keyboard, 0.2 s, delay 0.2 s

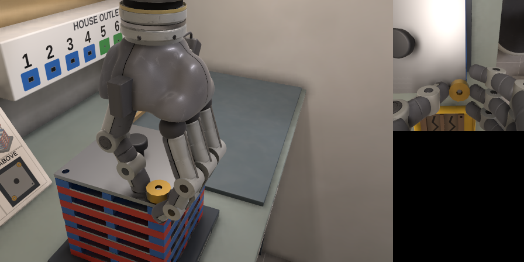R -36 262 317, 0 100 0, 90 0 -43, 27, tips 0 -25 175, 30 23 178, 0 25 178, -30 22 178. Base. Camera 462, 2 51 86, 100 -4 0

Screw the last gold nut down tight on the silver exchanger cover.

> a1 e1 x19 thumb 0 2 0 index 0 -2 0 middle 0 -4 0 ring 0 -3 0
